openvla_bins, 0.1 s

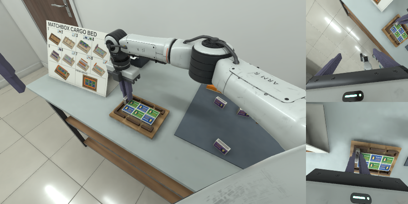R -117 -26 652, 0 67 75, 86 38 -34, 14. L -380 -18 314, 0 67 74, 93 -28 25, 128. Base. Head -22 48. Camera 528, 0 -67 -74

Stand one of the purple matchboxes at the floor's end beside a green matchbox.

128 129 130 128 128 128 24 128 128 128 128 128 128 255 128 128 128 128 128
